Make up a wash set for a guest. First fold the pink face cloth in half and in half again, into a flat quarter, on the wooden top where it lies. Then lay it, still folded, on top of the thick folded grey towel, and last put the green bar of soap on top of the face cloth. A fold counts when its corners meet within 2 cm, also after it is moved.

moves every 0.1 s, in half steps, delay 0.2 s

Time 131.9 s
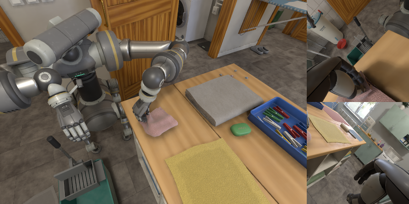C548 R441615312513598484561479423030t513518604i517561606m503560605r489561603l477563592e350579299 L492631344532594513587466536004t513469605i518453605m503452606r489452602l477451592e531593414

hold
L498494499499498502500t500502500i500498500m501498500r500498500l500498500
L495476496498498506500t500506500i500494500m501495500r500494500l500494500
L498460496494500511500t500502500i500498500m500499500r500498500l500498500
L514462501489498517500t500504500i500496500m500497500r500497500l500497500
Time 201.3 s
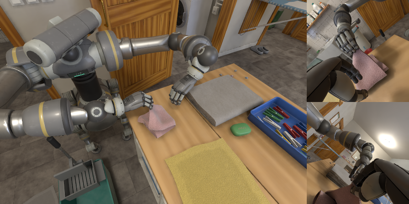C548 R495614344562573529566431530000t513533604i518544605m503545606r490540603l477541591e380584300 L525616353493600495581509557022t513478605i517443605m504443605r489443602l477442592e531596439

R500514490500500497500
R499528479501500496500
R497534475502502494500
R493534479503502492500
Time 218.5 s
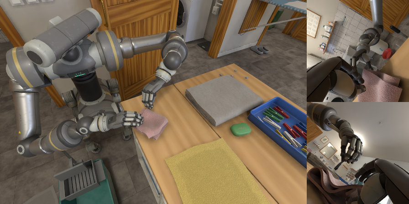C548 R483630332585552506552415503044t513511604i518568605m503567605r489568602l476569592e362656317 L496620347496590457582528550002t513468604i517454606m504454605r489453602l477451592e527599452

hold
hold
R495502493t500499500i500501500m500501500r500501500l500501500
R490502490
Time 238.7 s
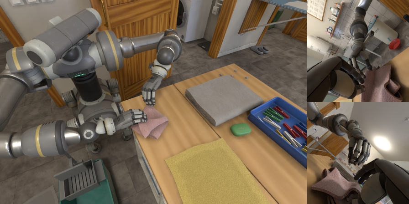C548 R486630337568567530562426526032t513517604i517561605m503561605r489562602l477564592e369605296 L496620351504591459566528570001t512468604i517454606m504454605r489453602l477451592e524600458

hold
hold
R510498503500498500500
R521498506
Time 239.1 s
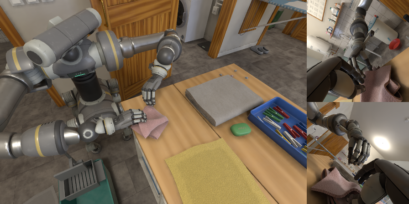C548 R486630337568567529562426526032t513517604i517561605m503561605r489562602l477564592e369606296 L496620351504591459566528570001t512468604i517454606m504454605r489453602l477451592e524600459

R523498506
R520500503t500502500i500499500m500498500r500498500l500499500
Rt500504500m500499500r500495500l500495500
R502502501t500508499i500496499m500498499r500494500l500493500
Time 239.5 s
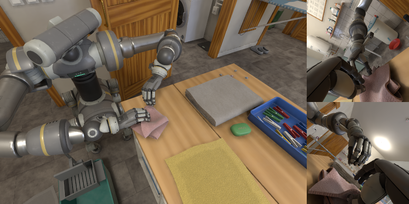C548 R490630338568567530562426527031t513517604i517561605m503561605r489562602l477564592e373605297 L496620351504591459566528570001t512468604i517454606m504454605r489453602l477451592e524600459

R497504498t500502500i500498500m500497500r500498500l500499500
R497506498t500503500i500496500m500495500r500497500l500498500
R496506499t500502501l500498500
R496504499t500503500i500496500m500495500r500496500l500495500
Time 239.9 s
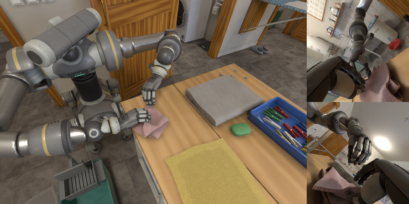C548 R490630337568567530562426526023t513522604i517558605m503557605r489557602l477559592e373605297 L496620351504591459566528570001t512468604i517454606m504454605r489453602l477451592e524600459

R497502498t500504500i500496500m500496500r500496500l500496500
R497504498t500505500i500496500m500495500r500495500l500495500
R496504499i500496500
R496504499t500504500i500496500m500496500r500496500l500496500
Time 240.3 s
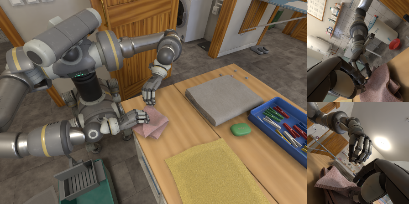C548 R490631337568567530562426526013t513526604i517553605m503552605r489552602l477554592e372606297 L496620351504591459566528570001t512468604i517454606m504454605r489453602l477451592e524600459

R497504498t500505500i500496500m500495500r500495500l500495500
R498504499i500496500m500495500r500495500l500495500
Rt500505500i500496500m500494500r500494500l500494500
Rt500505500i500495500m500494500r500494500l500494500
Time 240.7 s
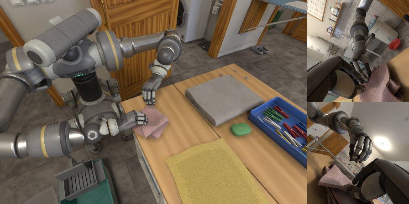C548 R489632337568567530561426527003t513531605i517548605m503546606r489546602l477548592e372606297 L496620351504591459566528570001t512468604i517454606m504454605r489453602l477451592e524600459

Rt500506500i500495500m500494500r500494500l500494500
Rt500508499i500494499m500494499r500495500
Rt500504498i500492498
Rt500504498
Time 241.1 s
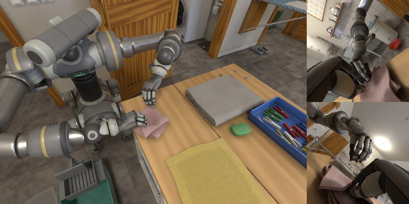C548 R489632337568567530561426527000t513532606i518546606m502542607r489539603l476541592e372606297 L496620351504591459566528570001t512468604i517454606m504454605r489453602l477451592e524600459

Rt500508498i500496499l501499500
Rt500515496i499495498m501496498
R501500498498498499500t501520494i499493497m501494497
R506498489498492499500t501521492i499491496
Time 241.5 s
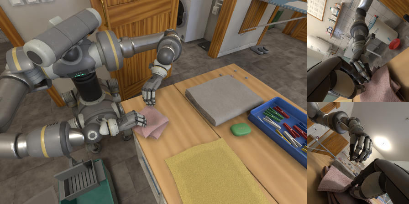C548 R489632337568567530561426526000t513531606i518544606m502541607r489538603l477540592e372606297 L496620351504591459566528570001t512468604i517454606m504454605r489453602l477451592e524600459

R509498479500488500500
R509498476500486500500t501520493e529436505
R506498477500484500500e532444508
R507496475500484500500
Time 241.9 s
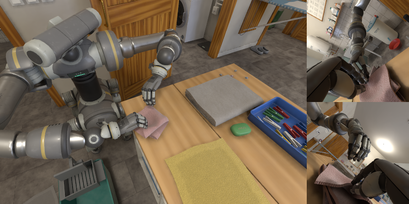C548 R490632333566567535559425532000t514533606i518546606m502540607r489538603l477540592e376597297 L496620351504591459566528570001t512468604i517454606m504454605r489453602l477451592e524600459

R504500475500482500500
R503502477500482500500
R503502477499484502500
R503500477499484502500
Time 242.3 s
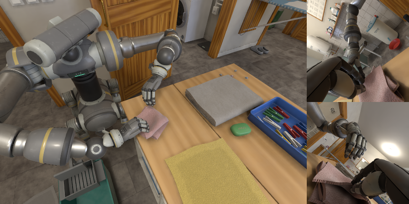C548 R491632328561566543554425539000t514534606i519546606m502540607r489538603l477540592e383590299 L496620351504591459566528570001t512468604i517454606m504454605r489453602l477451592e524600459

R502502478500484500500
R502504481500484500500
R502504484500486500500
R502502491
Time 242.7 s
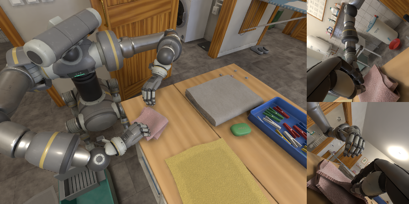C548 R491632324555567550549426546000t514534606i519546606m502540607r489538603l477540592e388589301 L496620351504591459566528570001t512468604i517454606m504454605r489453602l477451592e524600459

hold
hold
hold
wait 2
R500500503t500517494m502495497r500501500l500501500
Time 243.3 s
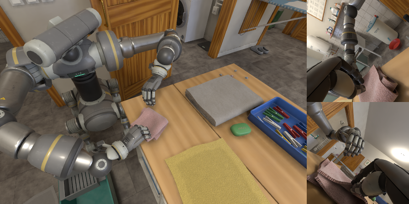C548 R492632323553567552547426547000t514534606i519546606m502540607r489538603l477540592e390590302 L496620351504591459566528570001t512468604i517454606m504454605r489453602l477451592e524600459

Rt499512496i499492498m502497498r500502500l499503500
R502496504502502501500t499502498i499498499m501504499r500505499l501504499
R503494502t498502499i499496499m501502499r500504500l499504500
R503494502500500500500t498499499i499500499m501505499r500507500l500504500
R503496502t499504498i499497498m501501499r500502500
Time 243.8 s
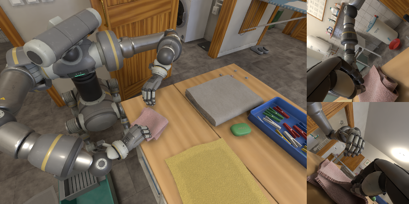C548 R492632324553567552548426546000t514532606i518546607m503542606r489541602l477543591e390589302 L496620351504591459566528570001t512468604i517454606m504454605r489453602l477451592e524600459

R497496498t499501498i500503499m500504499r500504500l500504500
R490496490t499504498i500503499m500502499r500501500l500502500
R481496485500504500500t499501498i500506497m500505499r500504500l500504500
R475496483500508500500t500500499i500505498m500502500
